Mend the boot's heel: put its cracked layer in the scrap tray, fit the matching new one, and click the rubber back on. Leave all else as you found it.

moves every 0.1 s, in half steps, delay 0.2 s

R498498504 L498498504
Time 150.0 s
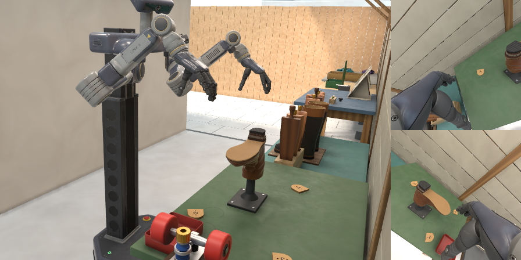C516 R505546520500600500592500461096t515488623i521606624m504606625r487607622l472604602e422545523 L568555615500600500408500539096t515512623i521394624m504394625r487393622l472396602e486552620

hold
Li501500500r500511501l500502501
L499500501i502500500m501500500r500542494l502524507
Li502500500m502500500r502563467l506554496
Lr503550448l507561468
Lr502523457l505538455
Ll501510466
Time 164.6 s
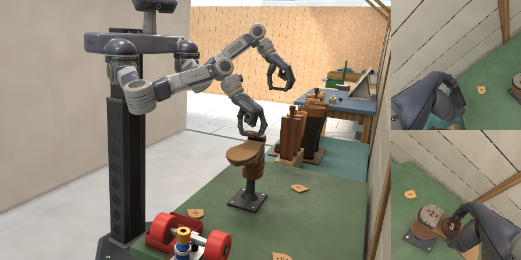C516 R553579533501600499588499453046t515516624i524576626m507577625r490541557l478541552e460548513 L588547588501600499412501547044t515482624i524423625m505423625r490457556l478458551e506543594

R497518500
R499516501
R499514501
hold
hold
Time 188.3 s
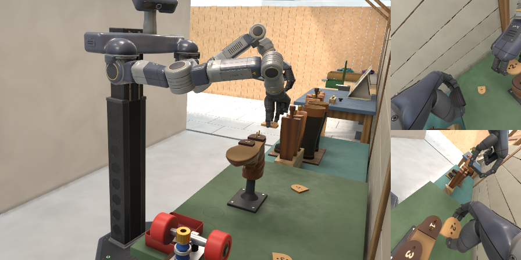C516 R573572542501600500547499588050t515514625i524579625m506579625r490543556l478542551e490534535 L588548588501600499412501547044t515483624i524423625m506423625r490457556l478458551e506543594

R468516519501500501500
R465516519
R471512516
R481510512
R488504508 Lt506458485m499521493
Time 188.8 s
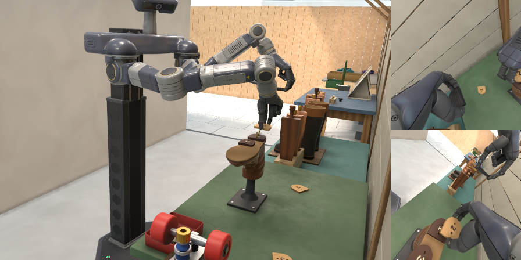C516 R567575546500600501547499589050t515514625i524579625m506579625r490543556l478542551e483540527 L588548588501600499412501547044t515483624i524423625m506423625r490457556l478458551e506543594

R494502505
hold
R497500503
R497498503
R497498503
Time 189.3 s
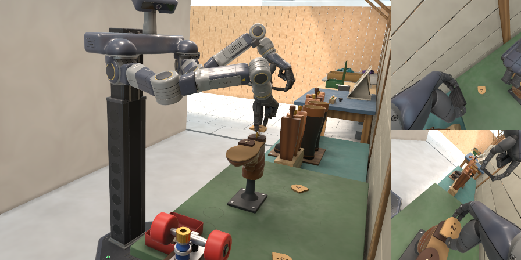C516 R564577547500600501547499588050t515514625i524579625m506579625r490543556l478542551e480542525 L588548588501600499412501547044t517483624i524423625m506424625r490457556l478458551e506543594

hold
Lt502458485
hold
hold
hold
Rt502514498i499494500m501493499
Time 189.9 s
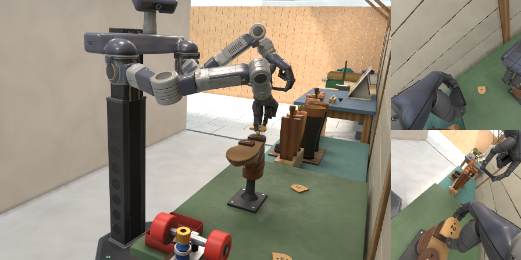C516 R564577547500600501547499588050t515514625i524579625m506579625r490543556l478542551e480542524 L588548588501600499412501547044t516483624i524423625m506424625r490457556l478458551e506543594

R500498503
hold
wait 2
R499498501499500499500
R496500501497500497500
R496500501497498497500
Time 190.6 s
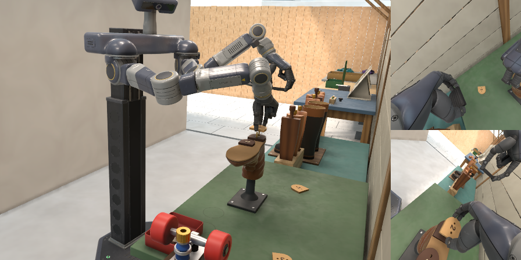C516 R564577547500600501547499588050t516514624i524580626m507579625r490543556l478542551e480542525 L588548588501600499412501547044t516483624i524423625m506424625r490457556l478458551e506543594

R496500501496498496500t500513498
R496500501
R497500500497500500500
R499504501
R498506504
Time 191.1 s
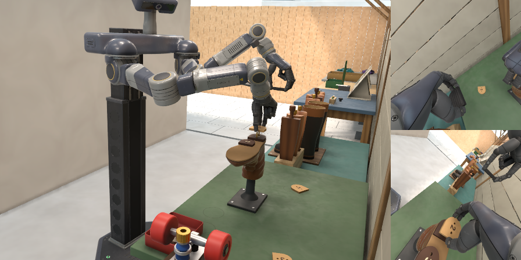C516 R564577547503600498546500589050t516514624i524579626m507579625r490543556l478542551e479543523 L588548588501600499412501547044t516483624i524423625m506424625r490457556l478458551e506543594

R497508503
R499506501 Lt502458485
R499504501
hold
hold
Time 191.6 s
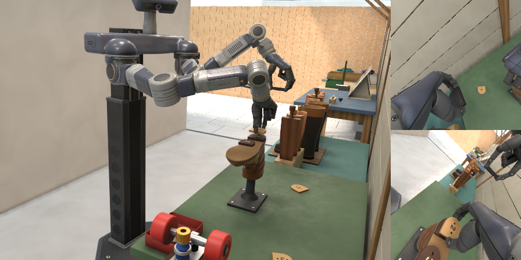C516 R564579547502600498546501589050t516514624i524579626m507579625r490543556l478542551e479543523 L588548588501600499412501547044t515483624i524423625m506423625r490457556l478458551e506543594

hold
R497504503
R497510503
R499512501
R500512503
R498512504t499513498
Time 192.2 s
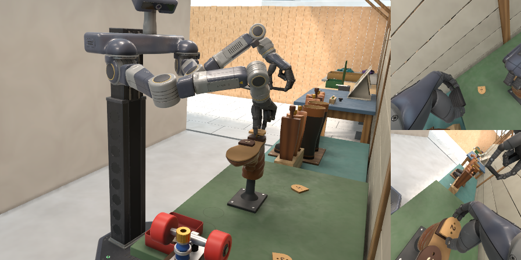C516 R563581547502600498546501589050t516514624i524579626m507579625r490543556l478542551e478544523 L588548588501600499412501547044t514483624i524423625m506423625r490457556l478458551e506543594

R497510503e500500500
hold
R499500501
hold
hold
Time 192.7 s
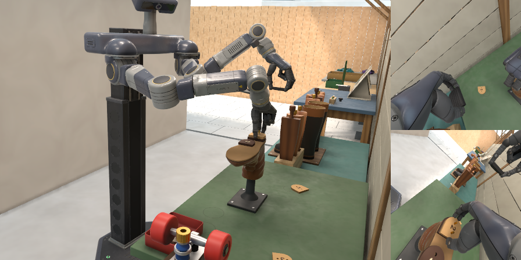C516 R564584547502600498546501589050t515514624i524579626m507579625r490543556l478542551e478545523 L588548588501600499412501547044t514483624i524423625m506423625r490457556l478458551e506543594

Rt500507500i500497500m500496499
R499498501t500501500i500500501m500499500
Rt500499500i500502500m500502500
Rt500498500i500503500m500503500
Rt500496500i500504499m500504500 Lt505458486
Rt500495500i500505500m500505500r500499502l500499501
Ri500503500r500497503l500500503
R498498504r500498506l500499503
Rr500499504l501498506
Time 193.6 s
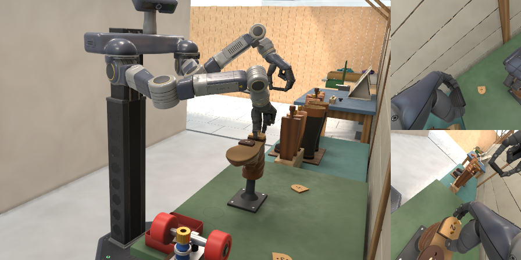C516 R564584546502600498546501589058t515510624i524583626m507583625r490543556l478542551e478545523 L588548588501600499412501547044t514483624i524424625m506423625r490457556l478458551e506543594

R497496503
R497488503r500500502l500500503
R499476501r500500502l500500502
R499470501500508500500r500500502
R496476501500520500500r500500502
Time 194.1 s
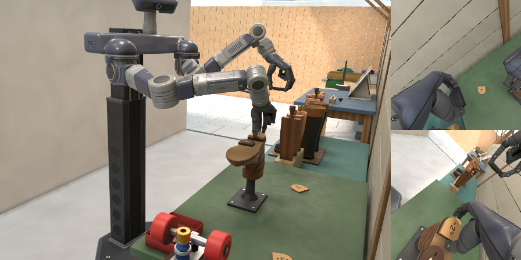C516 R564583547503600498546501589064t515507624i524586626m507586625r490540562l479539558e478545523 L588548588501600499412501547045t514483624i524424625m506424625r490457556l478458551e506543594

R494484497501528499500r500500502
R492490494501534499500r500500502
R489494491500536500500e470498479
R489496488500534500500e468494481
R489498488500534500500e471498483
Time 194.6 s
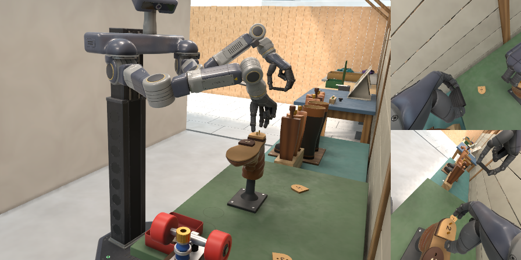C516 R563577546503600498560500580064t515507624i524586626m507586625r490540565l479539559e473544519 L588548588501600499412501547045t514483624i524424625m506424625r490457556l478458551e506543594

R489500491501536501500e472496485
R489502491501534499500
R489500488501534499500
R489500488500536500500
R489500488500536500500
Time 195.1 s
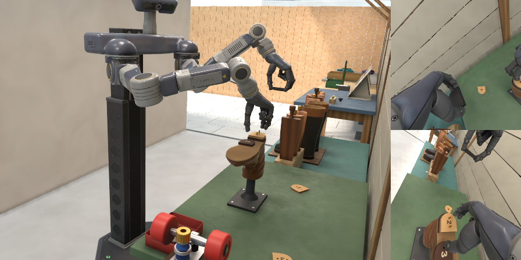C516 R560577542502600498585500553064t515507624i524586626m507586625r490540566l479539559e464542514 L588548588501600499412501547045t514483624i524424625m506424625r490457556l478458551e506543594

R489500491500534500500 Lt506457485i498522495
R489500491500534500500e482480492
R489500488500534500500
R490498490501536499500
R490498490503536500500
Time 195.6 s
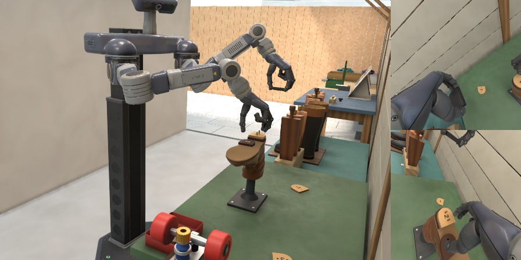C516 R557578538501600498598500522064t515507624i524586626m507586625r490540566l479539559e458539511 L588548588501600499412501547045t516483624i524424625m506424625r490457556l478458551e506543594

R488500490501534501500
R488500490500534500500
R490498490499536499500e496484498
R490498490500536500500e500482500 Lt503458485
R489498491501534499500e501484501
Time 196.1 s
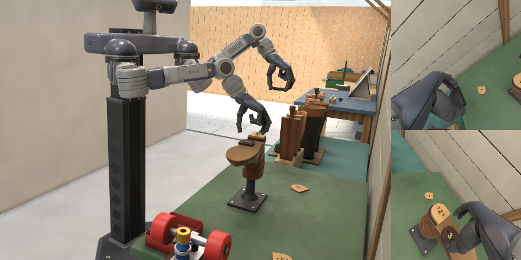C516 R555578535500600499600500492064t515507624i524586626m507586625r490540566l479539559e455536510 L588548588501600499412501547045t516483624i524423625m506424625r490457556l478458551e506543594

R490498493501530499500
R490498493500526500500
R493498496500520500500
R496498498500512500500
R499498501499506501500
